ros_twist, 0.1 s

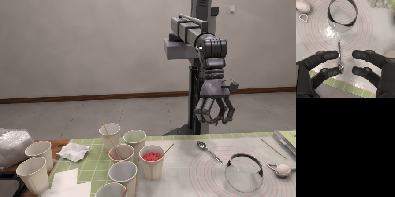R 50 993 131, 0 37 -93, 88 45 18, 24, tips 18 -20 131, 18 20 130, -18 20 130, -18 -20 130. Camera 248 1573 501, 3 -91 -41, -100 -1 -5

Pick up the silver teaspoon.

twist: {linear: {x: 0.000, y: -0.001, z: -0.095}, angular: {x: 0.00, y: 0.00, z: 0.00}}
gripper: {position: 0.023}
thumb: {thumb_x: 0.000, thumb_y: 0.000, thumb_z: 0.000}
index: {index_x: 0.000, index_y: 0.000, index_z: 0.000}
middle: {middle_x: 0.000, middle_y: 0.000, middle_z: 0.000}
ring: {ring_x: 0.000, ring_y: 0.000, ring_z: 0.000}
